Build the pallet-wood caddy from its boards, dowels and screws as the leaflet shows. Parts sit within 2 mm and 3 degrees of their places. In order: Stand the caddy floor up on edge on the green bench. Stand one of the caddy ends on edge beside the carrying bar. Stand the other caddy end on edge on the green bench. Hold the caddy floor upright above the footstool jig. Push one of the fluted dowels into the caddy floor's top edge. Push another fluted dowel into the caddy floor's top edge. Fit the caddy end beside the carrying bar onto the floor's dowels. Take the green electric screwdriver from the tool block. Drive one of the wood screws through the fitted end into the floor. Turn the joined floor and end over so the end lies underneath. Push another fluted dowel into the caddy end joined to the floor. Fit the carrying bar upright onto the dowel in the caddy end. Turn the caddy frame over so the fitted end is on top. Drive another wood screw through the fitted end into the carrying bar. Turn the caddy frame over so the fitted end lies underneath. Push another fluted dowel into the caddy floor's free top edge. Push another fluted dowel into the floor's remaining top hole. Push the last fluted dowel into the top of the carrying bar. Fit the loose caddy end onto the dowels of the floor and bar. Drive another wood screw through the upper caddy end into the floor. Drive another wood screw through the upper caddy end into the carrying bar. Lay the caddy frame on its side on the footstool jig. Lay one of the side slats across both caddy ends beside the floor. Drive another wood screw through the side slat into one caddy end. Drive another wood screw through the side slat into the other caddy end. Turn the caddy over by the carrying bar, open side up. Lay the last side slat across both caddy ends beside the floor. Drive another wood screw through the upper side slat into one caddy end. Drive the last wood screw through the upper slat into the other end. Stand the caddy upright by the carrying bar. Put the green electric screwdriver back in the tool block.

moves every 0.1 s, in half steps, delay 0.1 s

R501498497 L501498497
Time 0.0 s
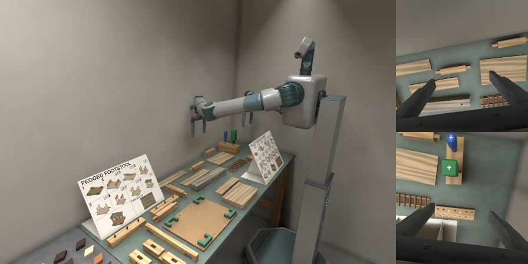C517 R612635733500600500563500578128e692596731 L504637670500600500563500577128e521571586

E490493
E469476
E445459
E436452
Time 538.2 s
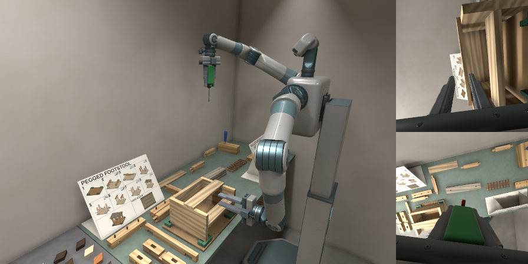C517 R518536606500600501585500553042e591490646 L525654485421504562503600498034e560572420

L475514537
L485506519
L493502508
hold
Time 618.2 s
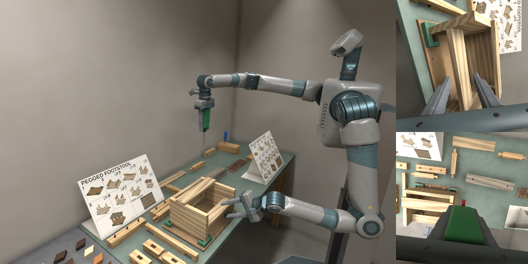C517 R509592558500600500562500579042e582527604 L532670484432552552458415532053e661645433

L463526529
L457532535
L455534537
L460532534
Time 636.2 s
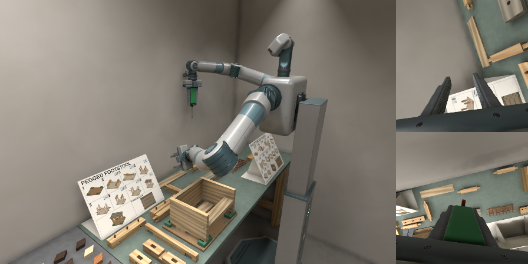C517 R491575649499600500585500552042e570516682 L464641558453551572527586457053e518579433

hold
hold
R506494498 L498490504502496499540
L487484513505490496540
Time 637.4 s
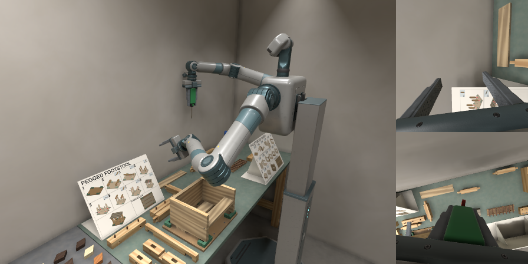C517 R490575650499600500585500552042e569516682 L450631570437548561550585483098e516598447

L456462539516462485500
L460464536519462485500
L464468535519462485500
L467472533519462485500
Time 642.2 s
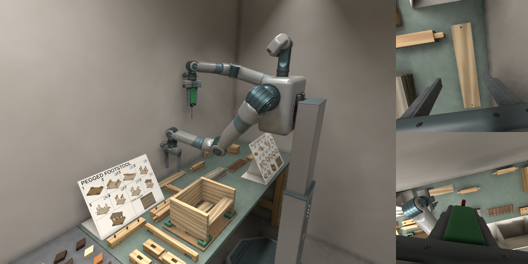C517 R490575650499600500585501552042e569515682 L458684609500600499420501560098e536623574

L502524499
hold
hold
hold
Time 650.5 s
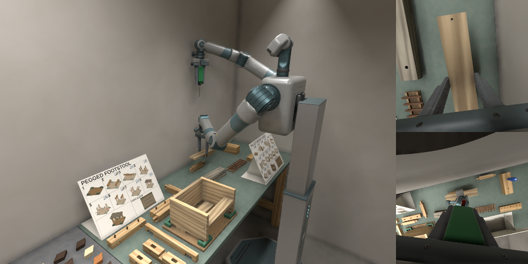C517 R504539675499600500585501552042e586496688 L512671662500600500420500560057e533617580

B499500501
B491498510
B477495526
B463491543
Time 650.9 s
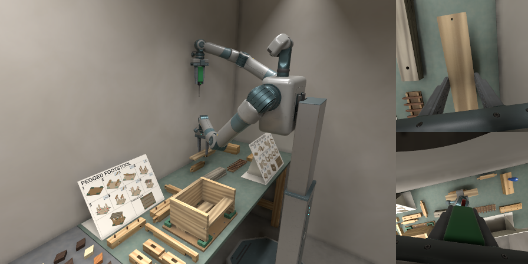C517 R503540670500600499584501555042e585495685 L512672657500600499418501557057e536617575

B452488555
B445487563
B442486566
B445487563
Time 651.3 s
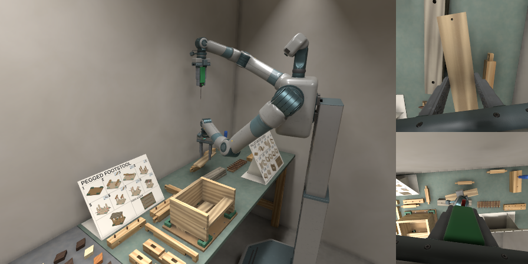C517 R507539640499600500574501567042e584495672 L517671629500600500410500544057e549618556

B453488555
B465491543
B479494527
hold
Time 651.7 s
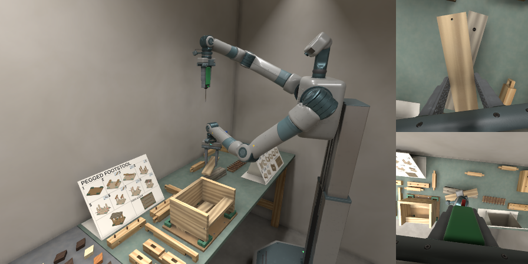C517 R513539614499600500563500578042e584496654 L525671605500600500404500530057e571617535

hold
R497498499
hold
hold
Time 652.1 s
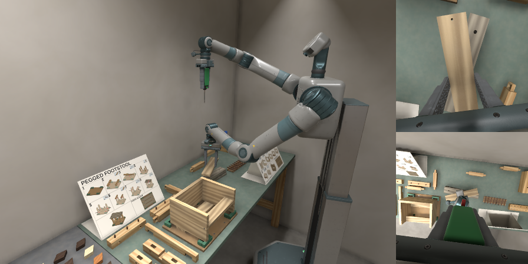C517 R511540615500600499563500578042e584496654 L523672605500600500404500529057e571617535

hold
hold
hold
hold
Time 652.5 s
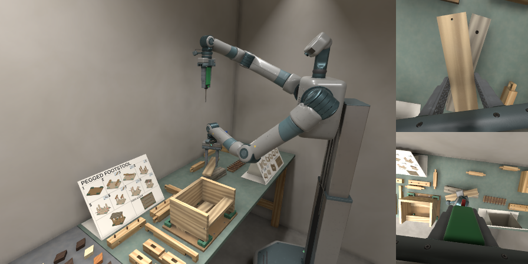C517 R513539614499600500563501578042e584495654 L525671605500600500404500530057e571617534

hold
hold
hold
L493486492501504504500
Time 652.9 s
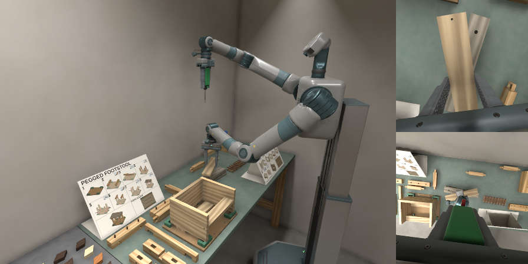C517 R512540614500600500563500578042e584496654 L524671605500600500404500529057e571617535

L476476485503508510500
L451458472505516517500
L433444461505522523500
R501498496 L425432448507528527500
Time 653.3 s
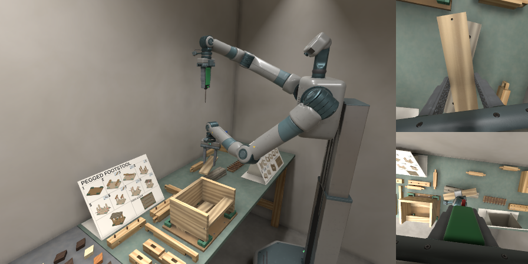C517 R512539614499600500563501578042e584495654 L519667602493600502407493535057e570618532

L426428440505532528500
L433432429502534527500
L439436421500534525500e454492410
L446444408497534522500e456490401
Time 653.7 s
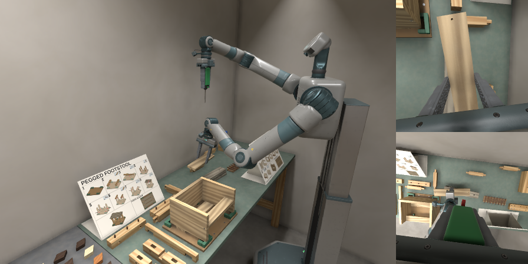C517 R512540614499600500563501578042e584496654 L506655592478597507418477552057e563618519

L453450398493534519500
L460462387490532516500
L467472378489526512500
L476482373487520506500
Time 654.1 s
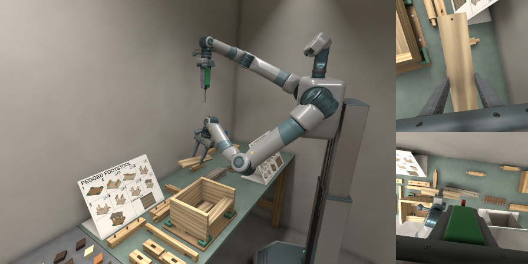C517 R512540614499600500563501578042e584496654 L498648574468594509433471568057e557617501

L484488371485516500500e485486400
L490492369486512496500e488482403
L495494367486506494500e493482406
L503496365488500489500e497482406
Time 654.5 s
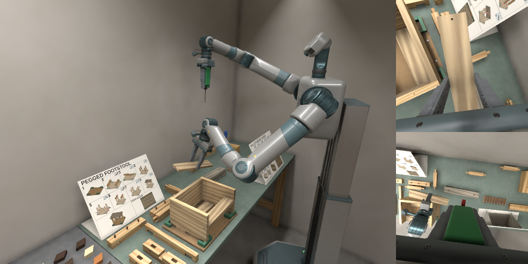C517 R512539614499600500563501578042e584496654 L495646551468595505440476576057e555616482

L509496365489496487500e491464394
L518494364493492483500e485442379
L525492368494488481500e480422372
L537492373498482475500e486414370
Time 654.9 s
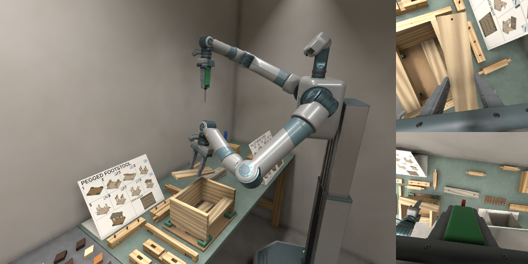C517 R512539614499600500563501578042e584496654 L497645525477597498436487576057e554607457

L548490380502478474500e494412376
L556490392504476473500e505416385
L559492408507476475500e516436405
L552508433507478477500e523466434
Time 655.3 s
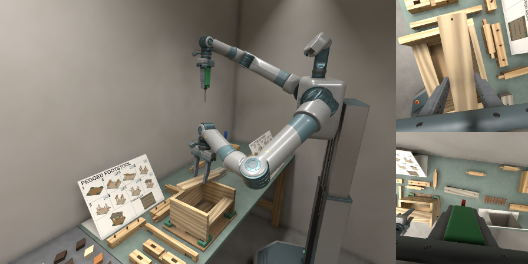C517 R512539613500600500563500578042e584496654 L505644506492600498425496566057e555593436

L539524458505484484500
L523534480
L512532492
hold
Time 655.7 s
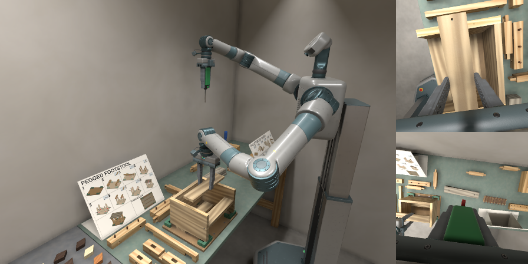C517 R512539613499600500563500578042e584496654 L510649500500600500420500561057e558592430

L504508501500500500500
hold
hold
L503496501
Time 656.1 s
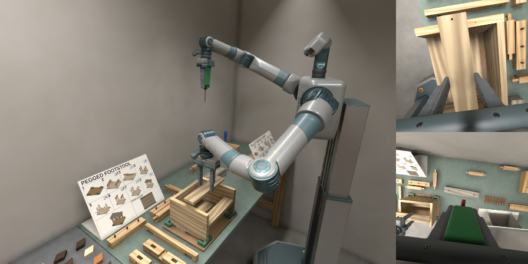C517 R512540614500600500563500578042e584496654 L510651500500600500420500561057e559593430

hold
hold
L501496504
L502496506
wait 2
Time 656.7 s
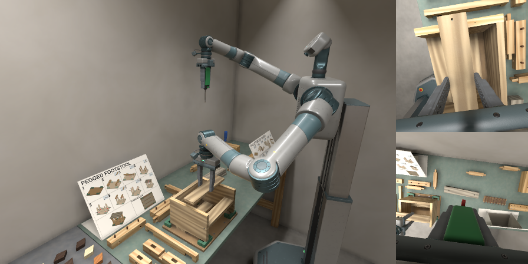C517 R512539614499600500563500578042e584496654 L510651500500600500420500561057e559593431

hold
L503500501
L503508501500498500500
L503520501
L503528501
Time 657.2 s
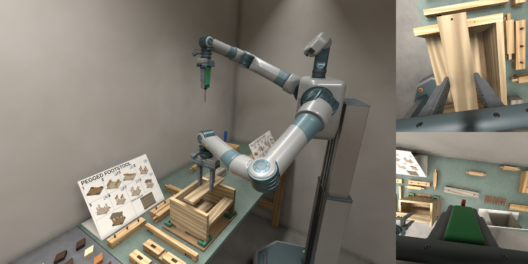C517 R512539613499600500563500578042e584496654 L510652500500600500420500560057e559594431

L503530501
L504526501500498500500
L503518501
L503510501
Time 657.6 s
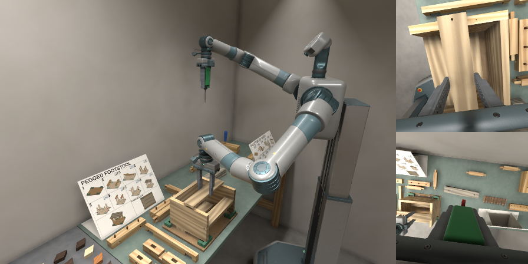C517 R512539613499600500563500578042e584496654 L510657500501600500420500559057e560596431

hold
hold
hold
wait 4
L503498501500500500519
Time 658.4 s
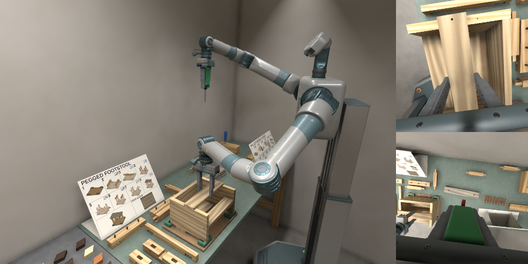C517 R512539614499600500563500578042e584496654 L510658500500600500419500559057e560596432

hold
hold
hold
L503494501
L503486501
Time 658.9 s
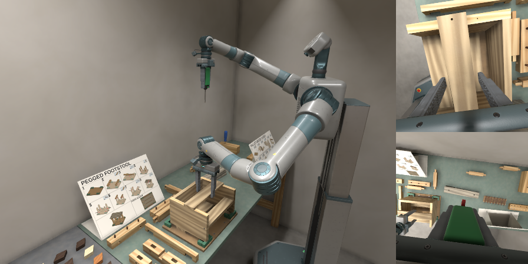C517 R512539613499600500563500578042e584496654 L510658500500600500419500559076e560596432

L506474505
L509456510504500499500
L517448522510498497500
L529456539518496492500
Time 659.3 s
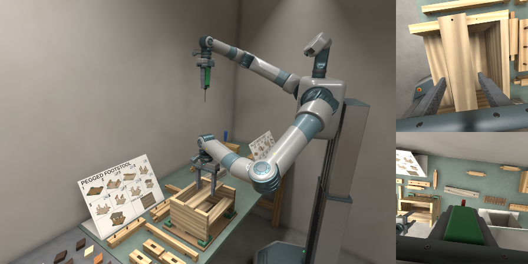C517 R512539613500600500563500578042e584496654 L510655501500600501419500559076e560595431

L544472559527492487500
L553486573532488483500
L557490579536486482500
L558488578538486482500
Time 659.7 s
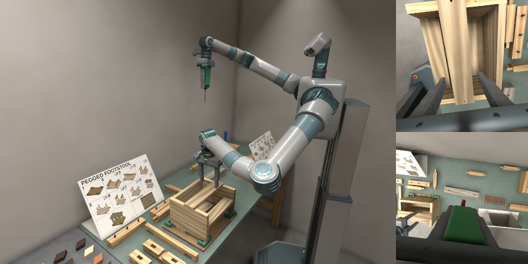C517 R512539613500600500563500578042e584496654 L516649510506599515417497556076e561596431

L557484574538484482500
L556480570538484480500
L555476567537482478500
L554472563537482478500
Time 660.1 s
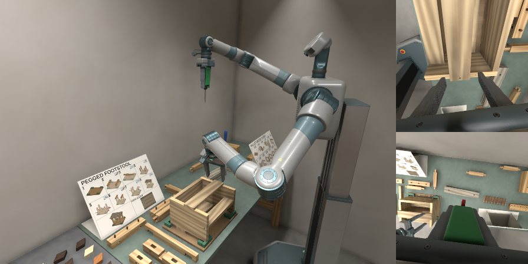C517 R512539614500600500563500578042e584496654 L525647523514592537412495547076e566601430

L550470558534480476500
L548466552534480476500
L544464547533478477500
L541462542532478475500
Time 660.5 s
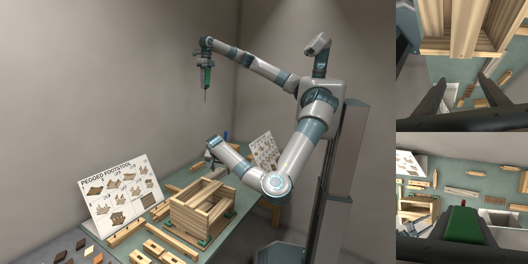C517 R512539614500600500563500578042e584496654 L534642534521577560406500534076e574608428

L537460538532478475500
L536460533531476473500
L532460528531476473460
L528460521529476474460
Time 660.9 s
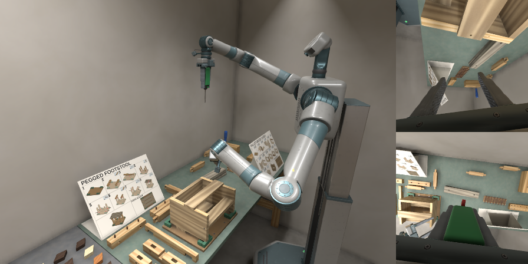C517 R512539613500600500563500578042e584496654 L540636540522563574403508522076e580611427

L524460515529476474467
L519464513527474473500
L515466508527474473500
L511468503527474473500
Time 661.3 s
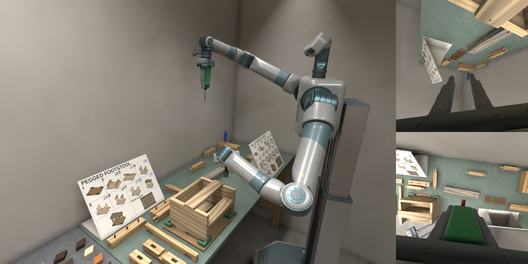C517 R512539613500600500563500578042e584496654 L544630542519546587403521510034e590615424

L508470498527474473500
L505474494524474471500
L501476491524474471500
L498480488524472471500
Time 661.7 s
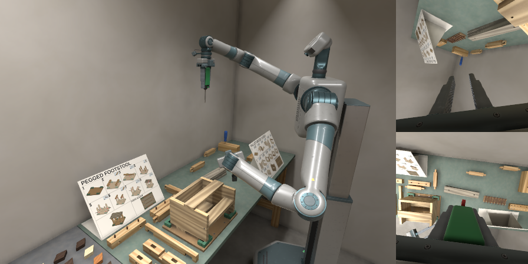C517 R512539613499600500563500578042e584496654 L545624542511529595407536499034e600618422

L495484483523472472500
L491490478523472472500
L490494474523472472500
L486498471523472472500
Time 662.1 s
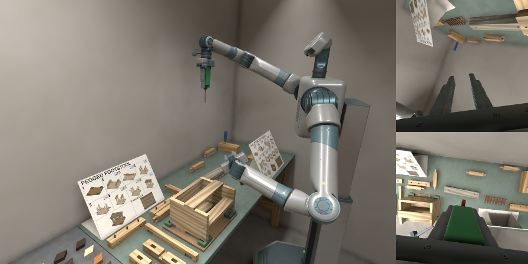C517 R512539614500600500563500578042e584496654 L543622539498514599415553491034e612621421

L483502468522472470500
L480508464522472470500
L479512461522472470500
L478518457520472471500
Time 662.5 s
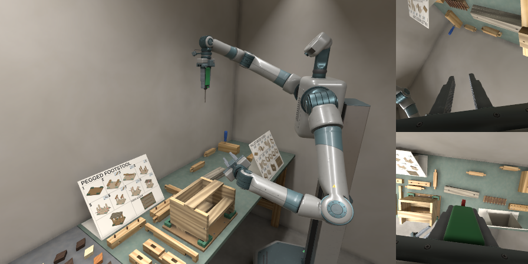C517 R512539613499600500563500578042e584496654 L540623533481501598430570485034e627625423

L477522455520470471500
L474526452520470471500
L475532449520470471500
L474536445520470471500
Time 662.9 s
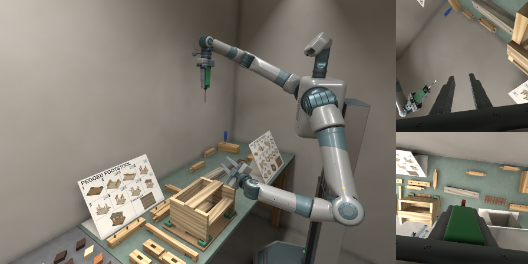C517 R512539613499600500563500578042e584496654 L535627524463495593447583484034e639628426

L475542441520470471500
L476546436518470471500
L479550433518470471500
L481554433518470471500
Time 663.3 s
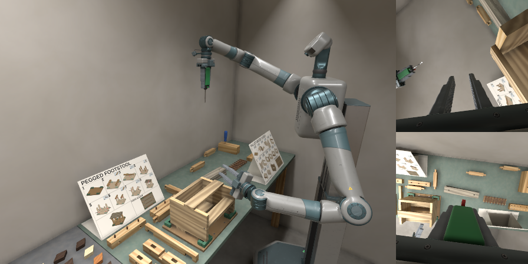C517 R512539614499600500563500578042e584496654 L531633515449492585463592486034e646629430

L482558430518468471500
L485562427517468469500
L486564425516468470500
L488562428514470472500
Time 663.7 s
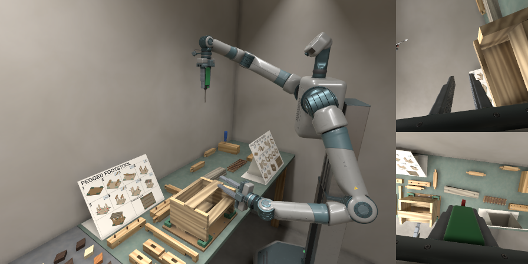C517 R512539614499600500563500578042e584496654 L527645501431495572485599493034e656631436

L483558440514474477500
L475548468510482484500
L468536493505488490500
L470522510
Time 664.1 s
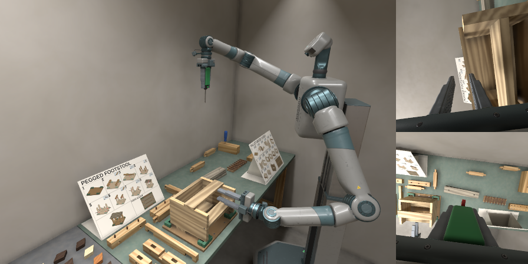C517 R512539614499600500563500578042e584496654 L523655492421499561498600499034e657633439

L479512513
L490504509
hold
L503498501500500500500
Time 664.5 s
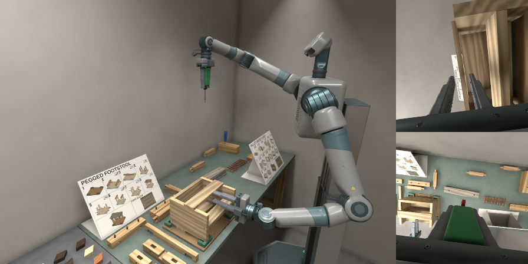C517 R512540614500600500563500578042e584496654 L520658493420500560500600500034e655634441

hold
hold
hold
L495496506
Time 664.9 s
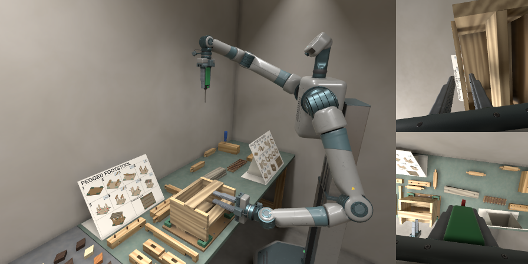C517 R512539614499600500563500578042e584496654 L520658494420500560500600500034e655634441

L489496512
L475496521
L465498528
L460498532
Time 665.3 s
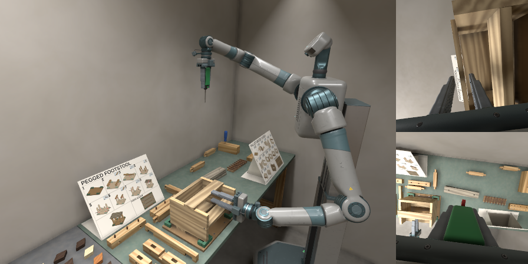C517 R512539614499600500563500578042e584496654 L516658496420500560500600500034e651635441

L460498532
L467498527
L473498521
L484498516
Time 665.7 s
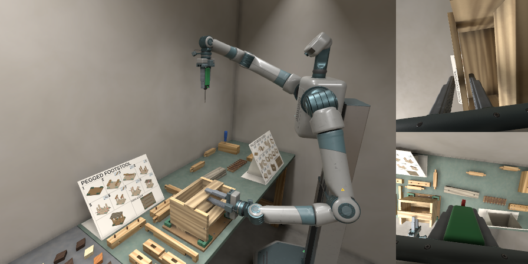C517 R512540614500600500563500578042e584496654 L509658501420500560500600500034e645637443

L492498509
hold
hold
hold
L503498501500500500466
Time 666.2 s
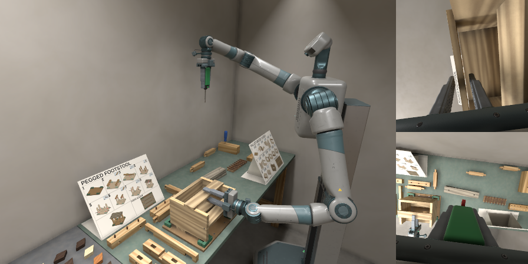C517 R512539614499600500563500578042e584496654 L508658502420500560500600500034e642637443

hold
hold
L502496499
hold
hold
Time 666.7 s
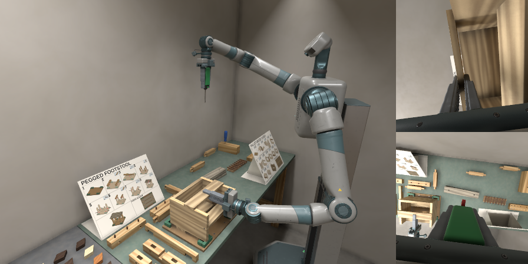C517 R512539614499600500563500578042e584496654 L507658502420500560500600500012e642637443

L503498501
hold
hold
hold
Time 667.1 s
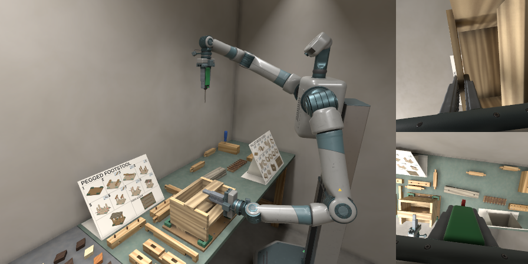C517 R512539614499600500563500578042e584496654 L507658502420500560500600500012e642637443

L503490501
L503480501
L503464501497498503500
L503450501494498506500
L503440501485500513500
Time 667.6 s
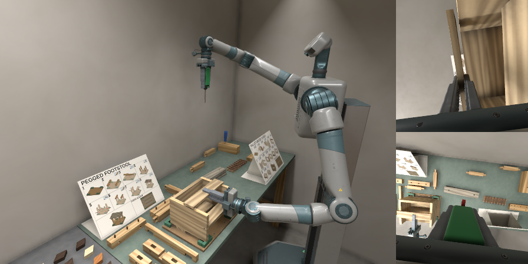C517 R512540614500600500563500578042e584496654 L507655502420500560500600499012e642636441

L501436502476500518500e483476453
L499436503470502524500e476474451
L497438505469500527500
L497442505467500527500
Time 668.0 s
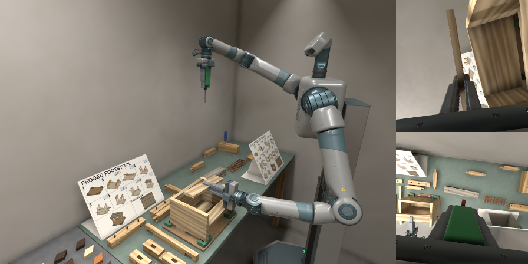C517 R512539614499600500563500578042e584496654 L507645502419500559491599487012e641632433

L497446505467500527500
L497452505464500526500
L498460507464500526500
L498470507465500528500
